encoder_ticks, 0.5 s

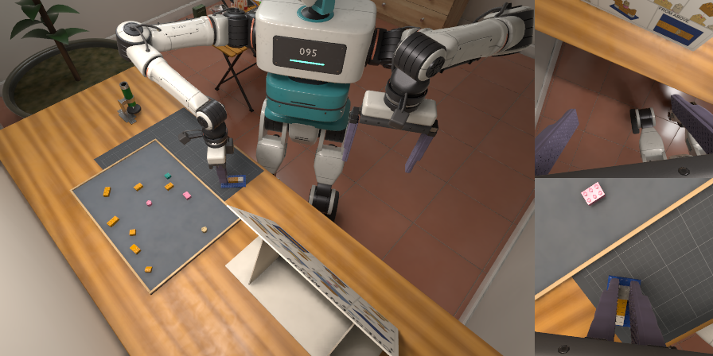R joints 105 47 -116 116 -87 72 -41, 402 -201 831, 0 0 -100, -95 -30 0, 15. L joints 135 36 -114 86 -55 98 -135, 462 214 1098, 0 0 -100, 0 -100 0, 128. Torso joints 303. Base. Camera 985 90 1665, -58 -15 -80, -24 97 0
3244,2584,733,3371,1059,2873,1583,15,3585,2462,751,3031,1417,3158,508,128,303,0,0,2048

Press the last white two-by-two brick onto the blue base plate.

3229,2581,727,3368,1044,2861,1587,0,3585,2462,751,3031,1417,3158,508,128,303,0,0,2048
